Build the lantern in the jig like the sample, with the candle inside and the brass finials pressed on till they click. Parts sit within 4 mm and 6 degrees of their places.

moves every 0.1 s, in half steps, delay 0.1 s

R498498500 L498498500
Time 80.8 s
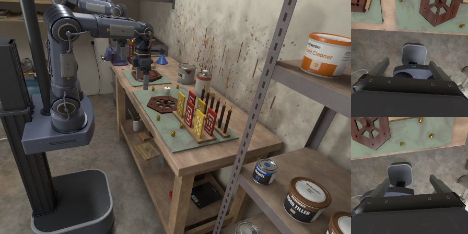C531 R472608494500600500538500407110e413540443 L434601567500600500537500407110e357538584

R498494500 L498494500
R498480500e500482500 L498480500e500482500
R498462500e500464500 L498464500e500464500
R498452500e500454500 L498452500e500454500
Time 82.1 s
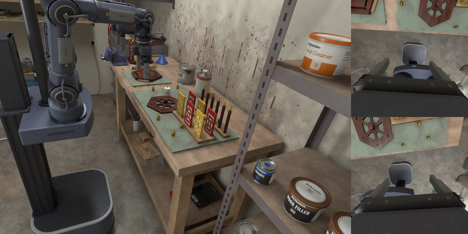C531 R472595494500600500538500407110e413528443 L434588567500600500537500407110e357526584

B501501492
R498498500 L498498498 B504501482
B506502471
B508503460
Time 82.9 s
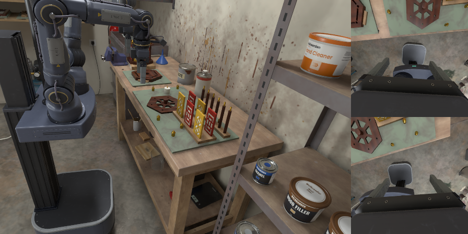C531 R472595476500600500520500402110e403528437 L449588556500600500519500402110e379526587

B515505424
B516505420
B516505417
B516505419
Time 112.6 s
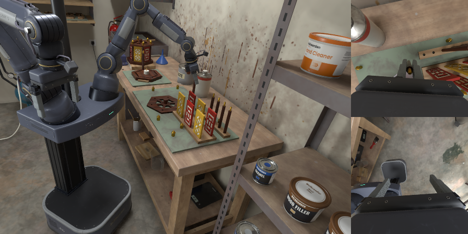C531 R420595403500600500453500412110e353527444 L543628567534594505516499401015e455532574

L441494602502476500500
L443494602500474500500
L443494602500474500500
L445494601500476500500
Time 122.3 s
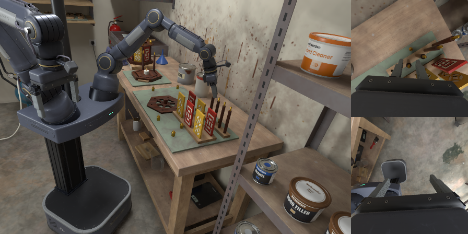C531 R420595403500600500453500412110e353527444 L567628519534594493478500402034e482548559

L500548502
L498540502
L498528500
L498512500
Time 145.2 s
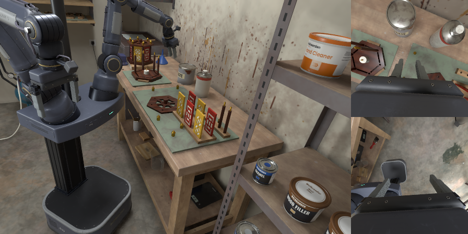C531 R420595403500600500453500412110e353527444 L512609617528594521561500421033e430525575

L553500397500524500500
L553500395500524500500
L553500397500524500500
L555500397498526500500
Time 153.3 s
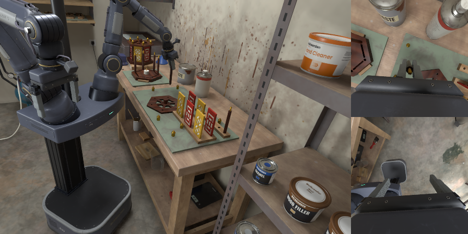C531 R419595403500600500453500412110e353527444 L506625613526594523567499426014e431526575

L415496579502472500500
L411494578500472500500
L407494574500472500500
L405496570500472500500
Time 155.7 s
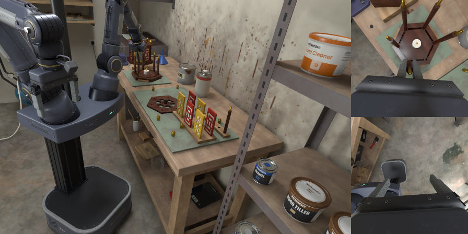C531 R419595403500600500453500412110e353527444 L450628651509594533596501472014e429525572

L500506500498500498500
L500514502
L500518502
L500520500
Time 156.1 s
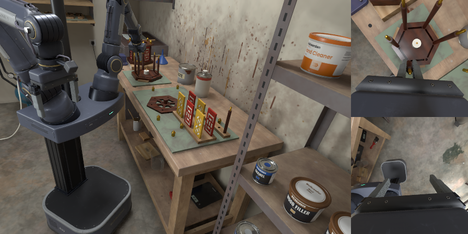C531 R419595403500600500453500412110e353527444 L450631651510594533596499472014e431525573

L498522498
L498520500
L500518500
L500514500
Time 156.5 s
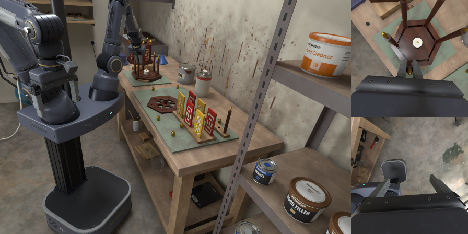C531 R419595403500600500453500412110e353527444 L450635651510594533596499472014e433526576

L500508500
hold
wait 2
L498500500502500500516
hold
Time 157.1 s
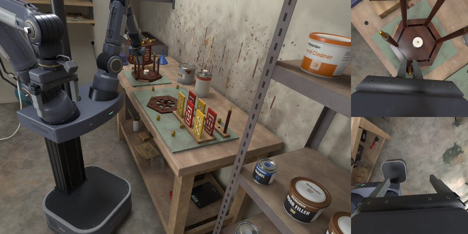C531 R419595403500600500453500412110e353527444 L450636651510594533596499472014e434527577

hold
hold
hold
hold
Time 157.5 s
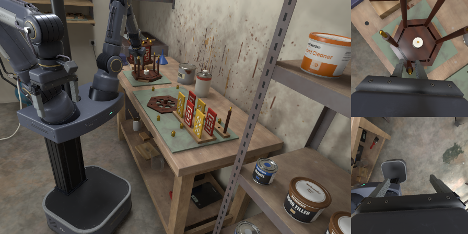C531 R419595403500600500453500412110e353527444 L450636651510594533596500472030e434527577

L500492498
L500478498
L500454500
L498426500
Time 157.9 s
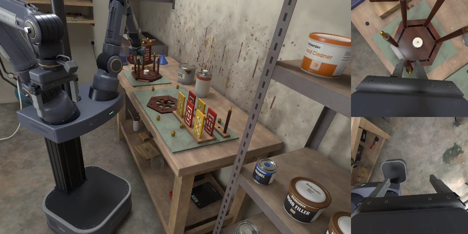C531 R419595403500600500453500412110e353527444 L450633651510594533596500472030e431525574

L506410494500502500500
L519410481500506500500
L540424465500512498503
L566448446500520498500
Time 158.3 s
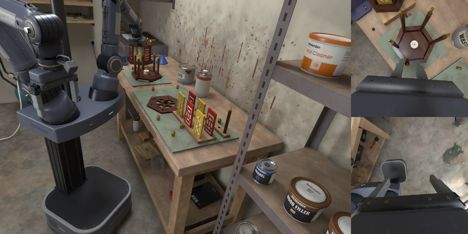C531 R419595403500600500453500412110e353527444 L453615649511594533595500469030e421523563

L581472431502524500500e474496470
L587490424502526500500e483498479
L589500422502528498500
L589504422502528498500
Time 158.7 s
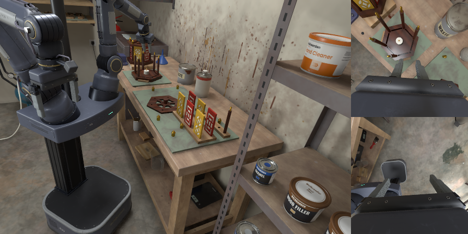C531 R419595403500600500453500412110e353527444 L470610634517593532588500453033e417522559

L590504418502528498500
L586504415500528498500
L580504417500526496500
L578504415500526496500
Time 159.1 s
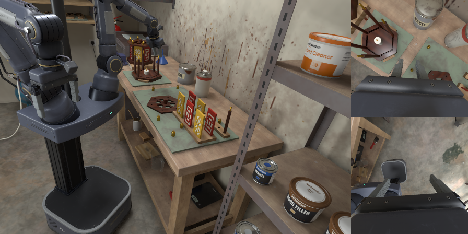C531 R419595403500600500453500412110e353527444 L489611617524592530577500436033e416523561

L578504411502528498500
L578504409502528498500
L574504411500526498500
L572504409500528498500
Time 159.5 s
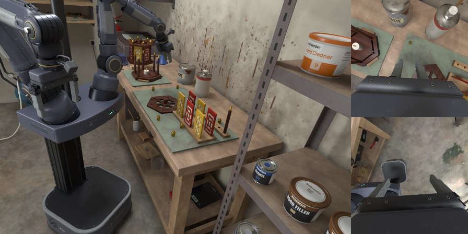C531 R419595403500600500453500412110e353527444 L506612598531592526563500423033e421523566

L572504405500528496500
L570504404500528496500
L569504402500528496500
L567504402500526498500
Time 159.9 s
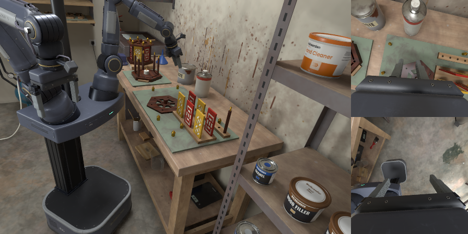C531 R419595403500600500453500412110e353527444 L521613578537591519546500411033e431526575

L565504402500526498500
L565502402500528496500
L563502402500528496500e588540532
L563502402500526496500
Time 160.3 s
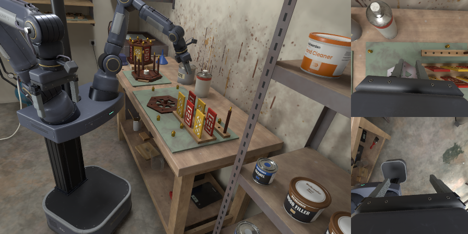C531 R420595403500600500453500412110e353527444 L536613557542590512528500404033e448533583

L562504404500526496500
L563502398500528496500
L563502398500528496500
L563502398500528496500
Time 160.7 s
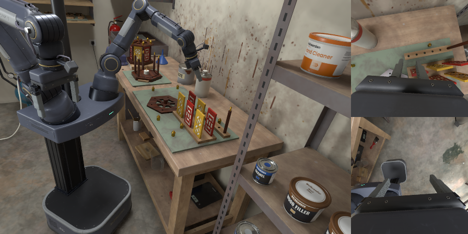C531 R420595403500600500453500412110e353527444 L550614536545589504509500400033e468542582

L561504402500528496500e582554465
L563502402498528496500
L563502402498526496500
L561502400498526496500
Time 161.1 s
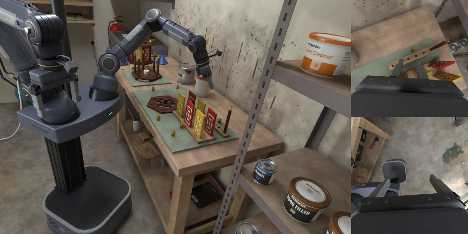C531 R420595403500600500453500412110e353527444 L564615515547588494489500401033e484554573

L561504400500526496500
L563508400498528496500
L556520409498526496500e547568425
L547534423498522496500e539568432
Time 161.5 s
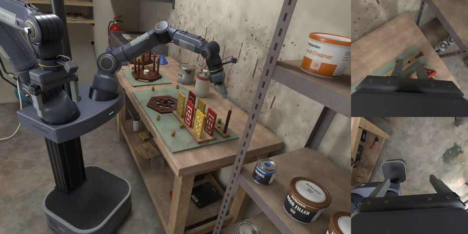C531 R420595403500600500453500412110e353527444 L577617494546587485470500405033e496566557

L534540444498514496500
L516534475498506498500
L504522496500502498500
L500510502
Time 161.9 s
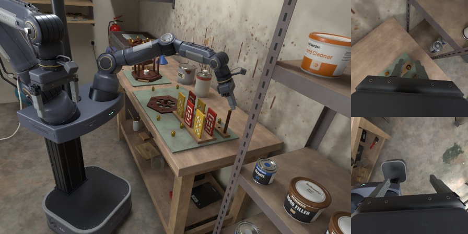C531 R420595403500600500453500411110e353527444 L583625484546587481462500408033e500574550

L498502500
hold
hold
hold
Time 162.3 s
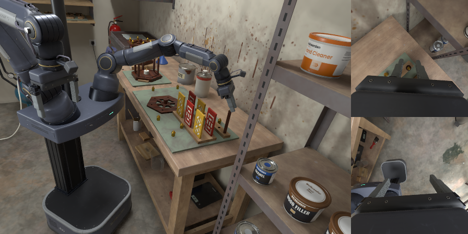C531 R420595403500600500453500412110e353527444 L583626484546587481461500408033e500574550

hold
hold
L498498504
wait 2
L496496502
hold
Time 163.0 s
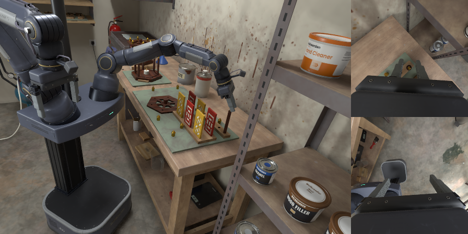C531 R420595403500600500453500412110e353527444 L583626485546587481461500408033e499574551

L498500502
L500510502
L500520500
L500536500
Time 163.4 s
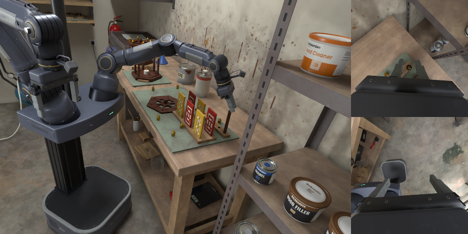C531 R420595403500600500453500412110e353527444 L583628485546587481461500408033e500575551

L500548500
L498542502
L498528502
L498512502
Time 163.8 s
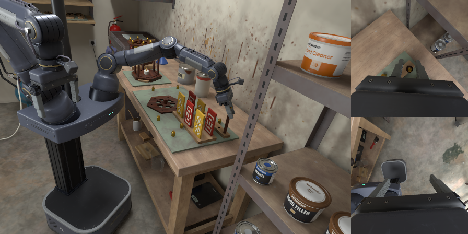C531 R420595403500600500453500412110e353527444 L583637485546587481461500408033e501577551

hold
hold
L498498500500500500466
hold
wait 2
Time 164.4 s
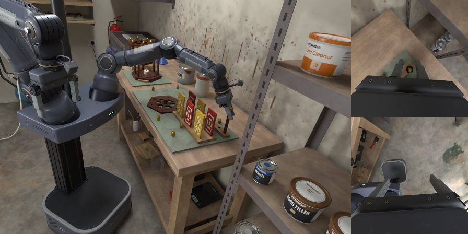C531 R420595403500600500453500412110e353527444 L583637485546587481461500408022e501578551

hold
hold
L498492502
L498480502
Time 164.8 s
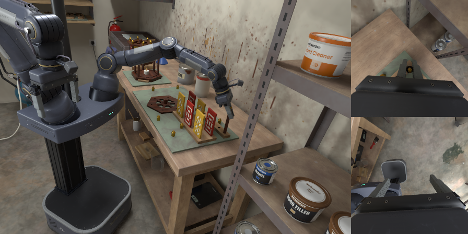C531 R420595403500600500453500412110e353527444 L583637485546587481461500408014e501578551

L496468504
L493460508
L484464529500494500500e492478528
L470474556500488500500
